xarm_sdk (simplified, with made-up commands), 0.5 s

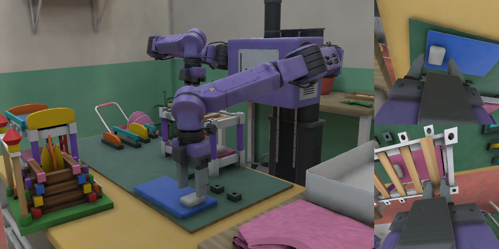R 385 -84 206, 10 1 -99, 3 -100 0, 20. L 652 257 67, 0 0 -100, 5 -100 0, 60. Base. Camera 1152 918 440, -58 -78 -25, -80 60 -3
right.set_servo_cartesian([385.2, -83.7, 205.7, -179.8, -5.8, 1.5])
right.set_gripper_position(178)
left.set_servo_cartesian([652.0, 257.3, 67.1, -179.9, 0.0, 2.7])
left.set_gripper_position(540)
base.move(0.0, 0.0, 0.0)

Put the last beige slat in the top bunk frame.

right.set_servo_cartesian([384.9, -83.4, 196.5, -179.8, -5.8, 1.4])
right.set_gripper_position(0)
left.set_servo_cartesian([651.6, 257.8, 67.2, -180.0, 0.0, 2.7])
base.move(-0.1, 0.0, 0.0)
